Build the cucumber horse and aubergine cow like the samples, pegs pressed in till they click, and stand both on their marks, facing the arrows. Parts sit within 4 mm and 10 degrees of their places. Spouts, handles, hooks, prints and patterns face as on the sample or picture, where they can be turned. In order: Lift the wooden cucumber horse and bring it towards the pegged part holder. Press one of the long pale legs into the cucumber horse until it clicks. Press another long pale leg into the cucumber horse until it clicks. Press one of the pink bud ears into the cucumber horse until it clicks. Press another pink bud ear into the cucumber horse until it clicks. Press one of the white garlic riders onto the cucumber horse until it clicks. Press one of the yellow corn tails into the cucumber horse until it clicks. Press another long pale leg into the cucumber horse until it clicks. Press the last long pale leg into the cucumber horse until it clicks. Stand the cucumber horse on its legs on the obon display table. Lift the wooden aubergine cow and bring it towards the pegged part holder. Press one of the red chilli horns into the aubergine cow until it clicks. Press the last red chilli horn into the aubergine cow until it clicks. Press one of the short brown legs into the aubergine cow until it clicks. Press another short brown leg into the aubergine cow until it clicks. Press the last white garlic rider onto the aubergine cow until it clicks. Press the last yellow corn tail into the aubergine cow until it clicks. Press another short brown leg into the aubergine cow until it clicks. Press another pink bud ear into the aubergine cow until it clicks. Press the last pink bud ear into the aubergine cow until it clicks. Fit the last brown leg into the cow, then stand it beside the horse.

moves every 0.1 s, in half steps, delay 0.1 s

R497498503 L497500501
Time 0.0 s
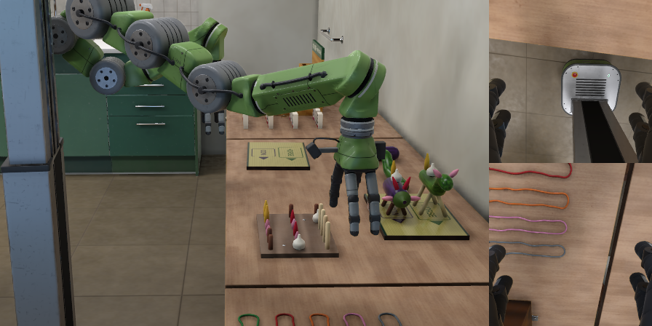C516 R550609555500600500487500599126t518426647i518574647m482574647r482426647e486557597 L477609739500600500513500401126t518574647i518426647m482426647r482574647e405574738

B503502497
B510508490
B521515480
B532522471
B540528463
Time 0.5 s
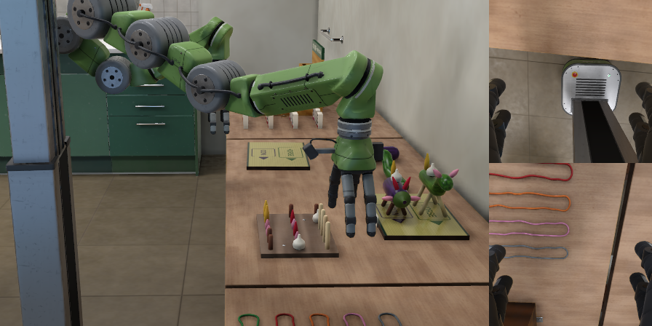C516 R548609553500600500493500600126t518426647i518574647m482574647r482426647e488557599 L485608740500600500508500400126t518574647i518426647m482426647r482574647e415574744

R508500507 B547533456
B552536452
B554537450
B553537450
B551535452
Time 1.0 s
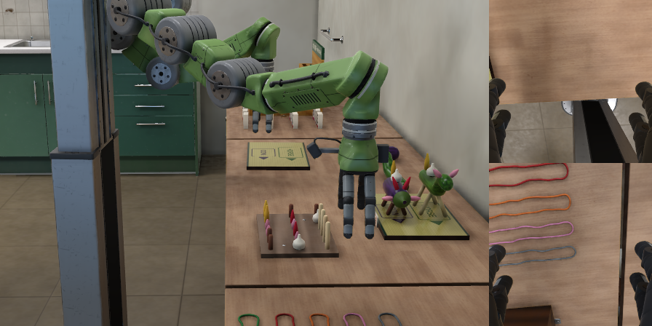C516 R550609550500600500510500600126t518426647i518574647m482574647r482426647e497556605 L520609745500600500490500400126t518574647i518426647m482426647r482574647e449574760

B546531456
B539526463
B530521472
B520515481
B509507491
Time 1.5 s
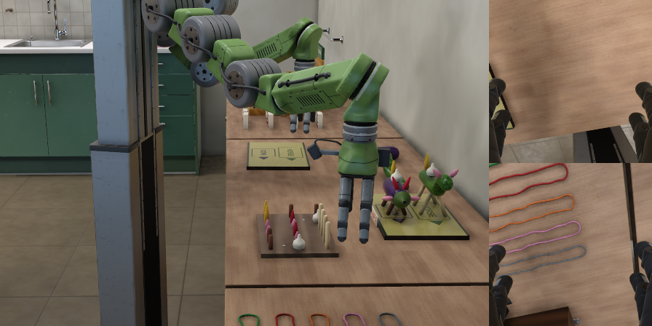C516 R550609546500600500522500598126t518426647i518574647m482574647r482426647e503557608 L544609744499600500478500402126t518574647i518426647m482426647r482574647e475574768

L491496501
hold
hold
hold
hold
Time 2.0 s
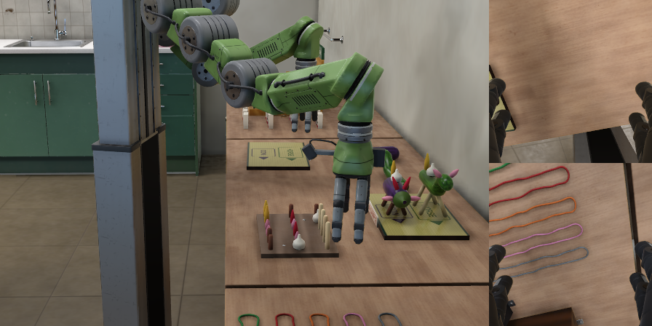C516 R548609546500600500523500597126t518426647i518574647m482574647r482426647e503557608 L543608743500600500478500402126t518574647i518426647m482426647r482574647e476574768

hold
hold
hold
hold
Rt500504500i500496500m500496500r500504500 L514502503500496500500t500495500i500505500m500505500r500495500
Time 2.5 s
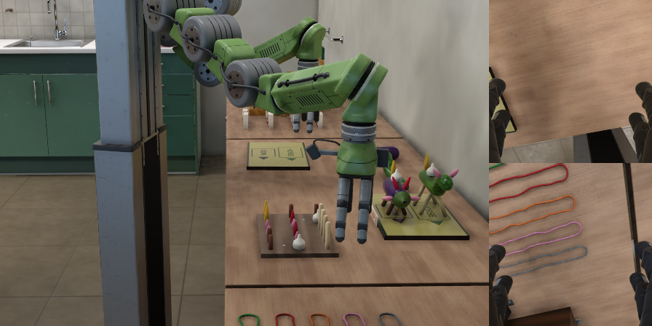C516 R549609546500600500522500597126t518426647i518574647m482574647r482426647e503557608 L544609744500600500478500402126t518574647i518426647m482426647r482574647e476574768

Rt500510500i500490500m500490500r500510500 L537510504500490500500t500490500i500510500m500510500r500490500
R502498505t500512500i500489500m500489500r500511500 L561516503500470500500t500488500i500512500m500512500r500488500
Rt500510500i500489500m500489500r500511500 L576520505500452500500t500490500i500511500m500511500r500489500
Rt500507500i500489500m500489500r500511500 L580520504498440499500t500493500i500511500m500511500r500489500
Rt500505500i500489500m500489500r500511500 L578520505499434497500t500495500i500511500m500511500r500489500e570516483
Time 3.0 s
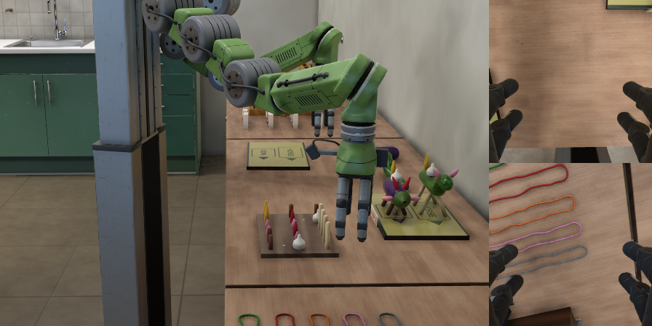C516 R549609546500600500522500597101t518441647i518558647m482558647r482442647e504557608 L560613744499600500509500400100t518559647i518442647m482442647r482558647e491578764

Rt500505500i500489500m500489500r500511500 L576520505501432496500t500495500i500511500m500511500r500489500e564506485
Rt500506500i500489500m500489500r500511500e501498498 L576520505501430498500t500494500i500511500m500511500r500489500e568504486
Rt500507500i500489500m500489500r500511500 L576520505499430497500t500493500i500504500m500504500r500496500e565502488
Rt500508500i500489500m500489500r500511500e503494499 L578522505499430497500t500492500i500504500m500504500r500496500e567504490
Rt500509500i500489500m500489500r500511500 L578526504500432496500t500491500i500503500m500503500r500497500
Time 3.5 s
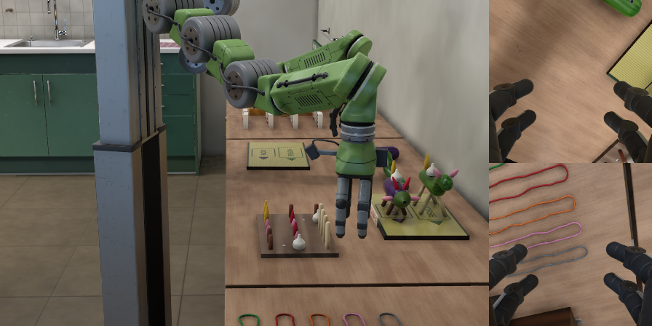C516 R549609546500600500522500597074t518451647i518541647m482541647r482459647e503557608 L580619745499600500566501425078t518549647i518454647m482454647r482546647e509578761

Rt500509500i500488500m500488500r500512500 L578524504501432496500t500500499i500506500m500506500r500494500
Rt500509500i500488500m500488500r500512500 L576526505501432498500t500493500i500519498m500519498r500481498
Rt500510500i500487500m500487500r500513500 L576526505499430497500t500499500i500501500m500501500r500499500
Rt500512499i500494499m500494499r500506499 L574530504499432497500t500494500i500503500m500503500r500496500
Rt500512499i500494499m500494499r500506499 L572532503500434496500t500500499i500491501m500491501r500509501
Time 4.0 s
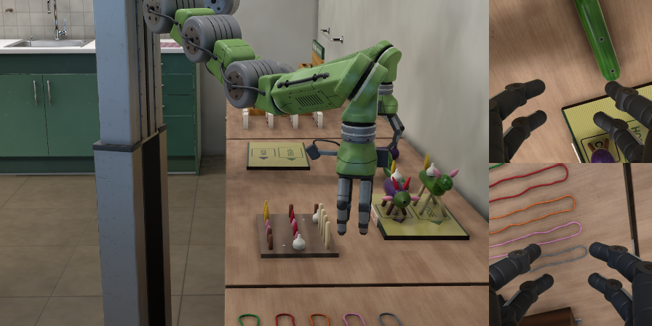C516 R549609546500600500522500597042t518467647i518524647m482524647r482476647e503557608 L601627745499600500597501477063t518542647i518463647m482463647r482537647e527580759

Rt500512500 L572542503500442496500t500501500i500494500m500494500r500506500
Rt500504499i500490498m500490498r500510498 L569552504499454497500t500501500i500495500m500495500
Rt500501500i500499500m500499500r500501500 L543552505499474497500
Rt500502500i500499500m500499500r500501500 L514544503
Rt500511498i500490497m500490497r500510497 L497526501
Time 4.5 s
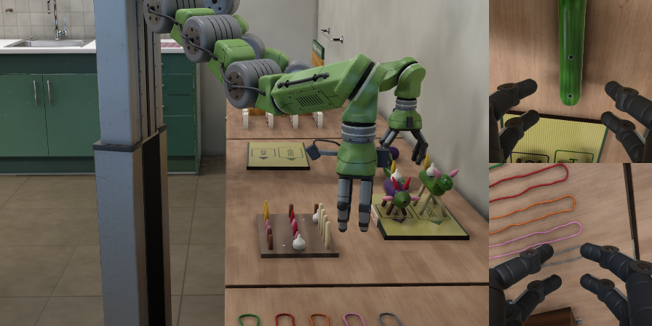C516 R549609546500600500522500597027t518476646i518519646m482519646r482481646e503557608 L615639746499600500599501510068t518542646i518458647m482458647r482542647e538579758

Rt500501501i500502501m500502501r500498501
Rt500499501
hold
hold
hold
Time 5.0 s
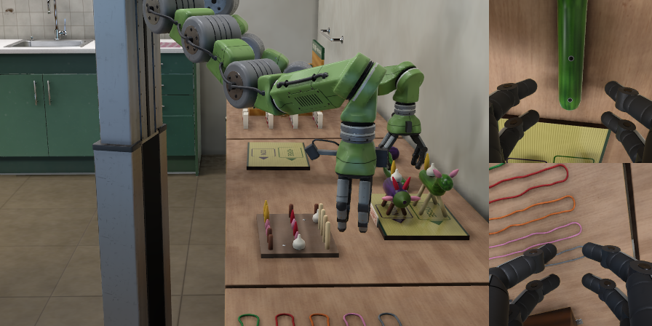C516 R549609546500600500522500597025t518479647i518520647m482520647r482480647e503557608 L614640746500600500600500510068t518542646i518458647m482458647r482542647e538579758

R498496506 L499500504
R497494507 L498498506
R495494507
hold
hold
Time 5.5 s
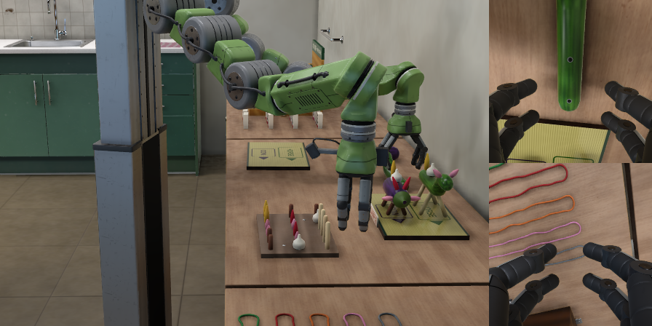C516 R549609546500600500522500597026t518479647i518521647m482521647r482479647e503558608 L615640746500600500600500510068t518542646i518458647m482458647r482542647e538579758

hold
L497514501t500496500i500504500m500504500r500496500
L496530500501500498500t500495500i500505500m500505500r500495500
L494546498t500495500i500505500m500505500r500495500
L496552499501500498500t500495500i500505500m500505500r500495500
L497544501t500495500i500505500m500505500r500495500
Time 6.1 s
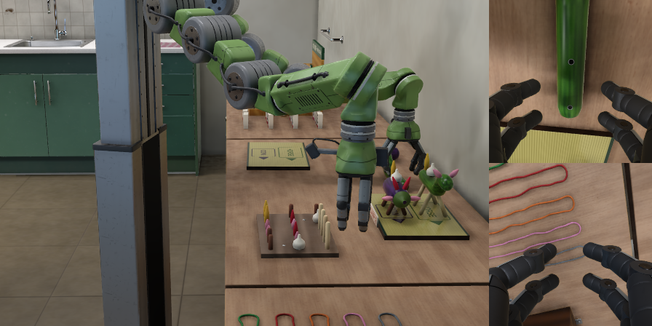C516 R549609546500600500522500597026t518479647i518521647m482521647r482479647e503558608 L614647745501600501600499510058t518537646i518463647m482463647r482538647e537581758

L497530501t500495500i500505500m500505500r500495500
L497514503t500495500i500505500m500505500r500495500
Lt500495500i500505500m500505500r500495500
Lt500495500i500505500m500505500r500495500
Lt500495500i500506500m500506500r500495500
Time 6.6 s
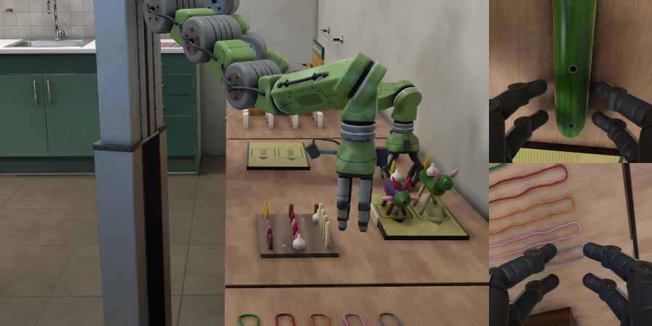C516 R549609546500600500522500597026t518479647i518521647m482521647r482479647e503558608 L614653745501600501599499510043t518529647i518470647m482470647r482531647e537582758

Lt500495500i500506500m500506500r500495500
Lt500495500i500506500m500506500r500495500
Lt500495500i500506500m500506500r500495500
Lt500501500i500501500m500501500r500495500
Lt500496499i500507498m500507498r500494498
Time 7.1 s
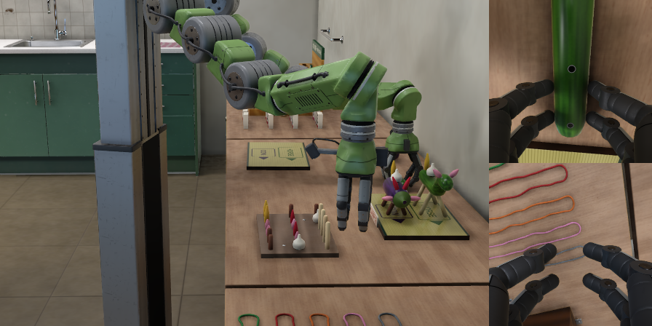C516 R549609546500600500522500597026t518479647i518521647m482521647r482479647e503558608 L614653745501600501599499510032t518524647i518476647m482476647r482525647e537582758

Lt500486495i500520492m500520492r500481493
L499500502t500477491i500532486m500532486r500470487
Lt500475489i500534483m500535483r500466484
Li500533484m500533484
hold
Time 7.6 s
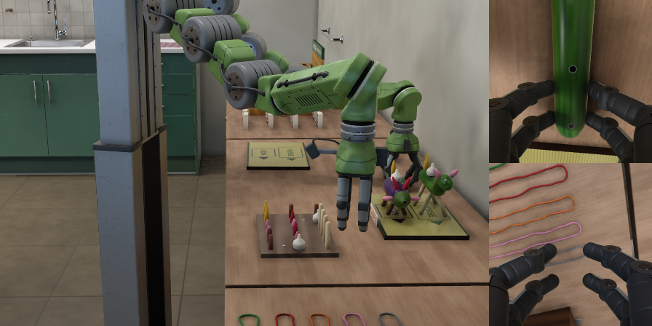C516 R549609546500600500522500597026t518479647i518521647m482521647r482479647e503558608 L614653745501600501599499510028t518522646i518478646m482478646r482523646e537582758

L497494501
L497480501
L497462503
L499452504
L497452503
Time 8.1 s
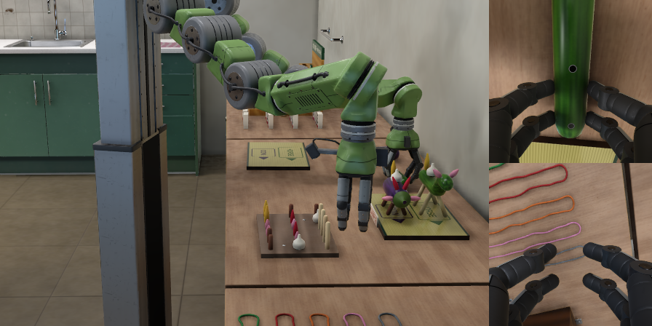C516 R549609546500600500522500597026t518479647i518521647m482521647r482479647e503558608 L614648745501600501599499510028t518522646i518478646m482478646r482523646e537582758

L499468502
hold
hold
hold
L497498503 B497500503
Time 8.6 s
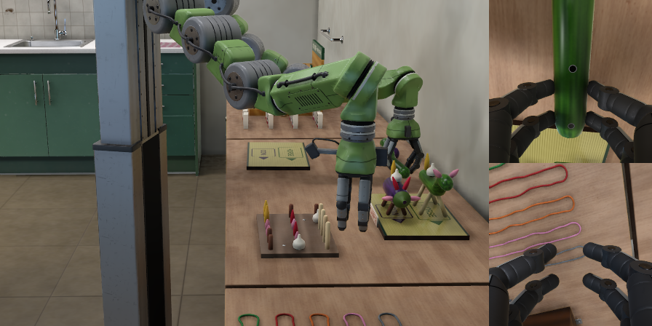C516 R549609546500600500522500597026t518479647i518521647m482521647r482479647e503558608 L614643745501600501599499510028t518522646i518478646m482478646r482523646e537581758

B487498513
B473496528
B459494542
L487490506501500498500 B449492551
B442490558
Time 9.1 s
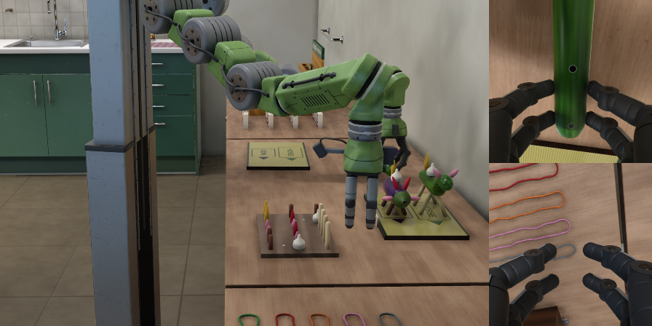C516 R553609557499600500513500599026t518479647i518521647m482521647r482479647e500558616 L600644761501600501598499519028t518522646i518478646m482478646r482523646e516581768

B439490562
B439490562
B444491557
B452492550
B464494538
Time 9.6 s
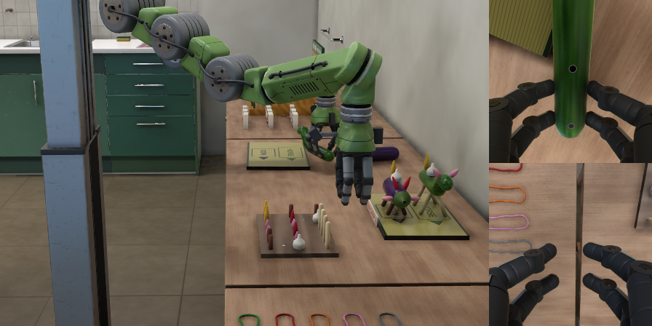C516 R553608584500600500492500600026t518479647i518521647m482521647r482479647e491557629 L555643793501600501592499540028t518522646i518478646m482478646r482523646e475581782

B476496525
hold
hold
hold
hold
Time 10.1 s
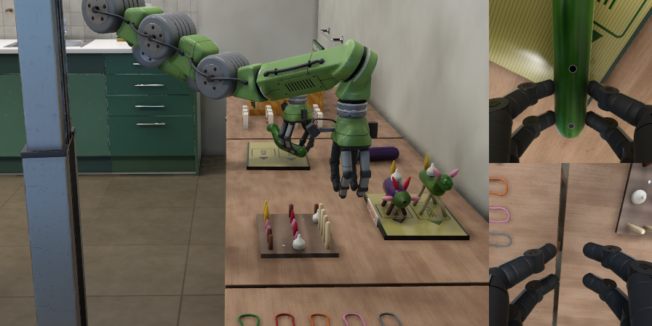C516 R554609591500600500486500599026t518479647i518521647m482521647r482479647e489557632 L543643800501600502589498545028t518522646i518478646m482478646r482523646e467580783

hold
hold
hold
hold
hold
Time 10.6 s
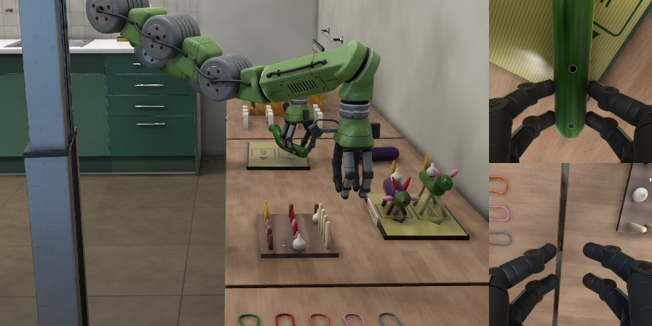C516 R553608591500600500486500599026t518479647i518521647m482521647r482479647e489558632 L542643800501600502589498545028t518522646i518478646m482478646r482523646e466581783

hold
hold
R490504520498506499500 L497482501
R482512538495516496500 L495468502503502499500
R478524560491534490500 L495466507512508496500
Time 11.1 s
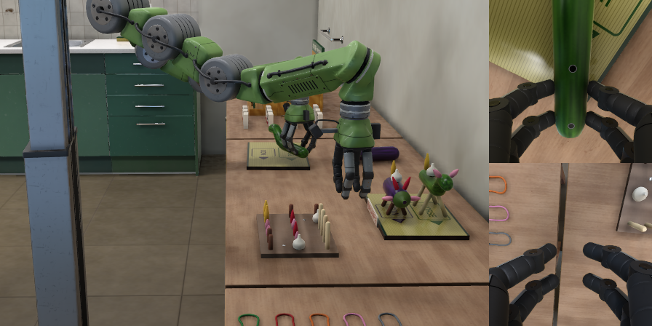C516 R553610593500600499489501599026t518479647i518521647m482521647r482479647e487564635 L543641800501600502589498545028t518522646i518478646m482478646r482523646e466580783

R476528575488552487500 L500472511523514492500
R473534582487564484500 L507484516538524487500
R474536585487566480500 L510492519548534483500
R474538585490566477500 L513490516552540482500
R474536585491566475500 L517478511553540480500
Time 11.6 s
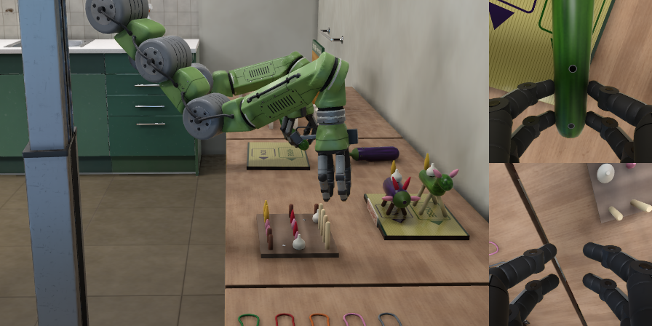C516 R548618612512598485539509592026t518479647i518521647m482521647r482479647e474589652 L545636804514595529595479522028t518522646i518478646m482478646r482523646e458587776

R475534583493564474500 L522466505553540480500
R477534579495558474500 L523460496551542480500
R480528565497542481500 L527454487551544480500
R485520548498524488500 L526448478551544482500
R492510525 L526442467549546481500
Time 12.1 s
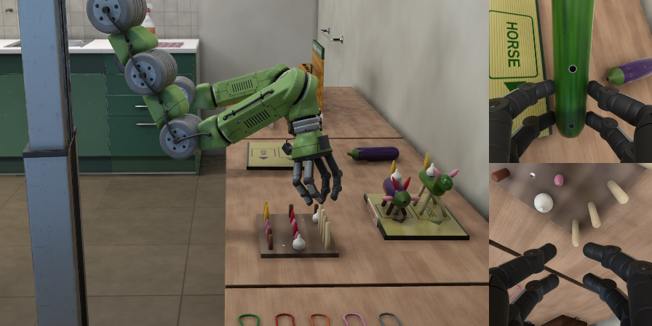C516 R543627631521593472578501562026t518479647i518521647m482521647r482479647e460600665 L553626804546568557589464471028t518522646i518478646m482478646r482523646e446595770

L526440457547548480500i500533485m500532485r500466483
L526438446547548480500
L523438438546548482500
R497498501 L520440428546548482500
L517440421544548481500
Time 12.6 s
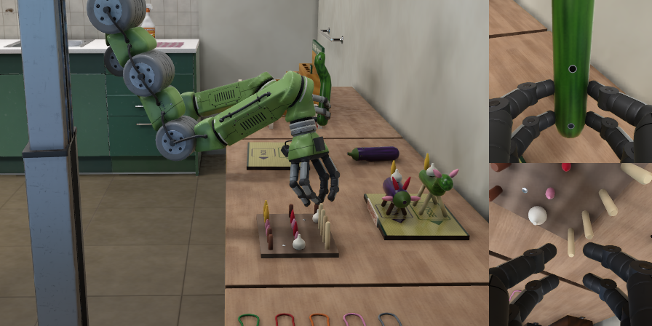C516 R542628633522593471579500561026t518479647i518521647m482521647r482479647e459601666 L561609790579534551560475424028t518522646i518478646m482478646r482522646e435599768

L512444412544548481500
L508448411542548482500
L501454406542548482500
L498456404540548482500
L492462402537548483500
